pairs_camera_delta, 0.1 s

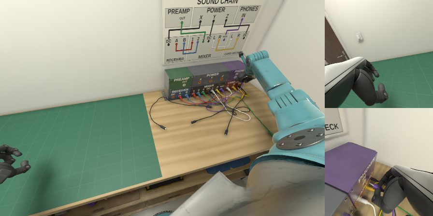R 476 -161 748, -24 36 90, 97 -1 26, 0, tips 18 36 106, 19 56 107, 6 45 61. L -445 164 388, 3 29 96, 76 62 -21, 12, tips 17 -28 107, 17 -66 108, 6 -44 74. Base. Head -33 45. Camera 510, 0 -71 -71

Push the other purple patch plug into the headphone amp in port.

R: position x=+0 y=+0 z=+0 rotation rx=+0.1 ry=+0.0 rz=-0.1 thumb thumb_x=+1 thumb_y=+12 thumb_z=-7 index index_x=+3 index_y=-13 index_z=-8 middle middle_x=+0 middle_y=+0 middle_z=-1 | L: position x=+0 y=+0 z=+0 grip=-1 thumb thumb_x=-1 thumb_y=+0 thumb_z=+0 index index_x=+0 index_y=+0 index_z=+0 middle middle_x=+0 middle_y=+0 middle_z=+0 | base forward=+0 left=+0 turn_left=+0.0 | head pan=-0.1 tilt=+0.0
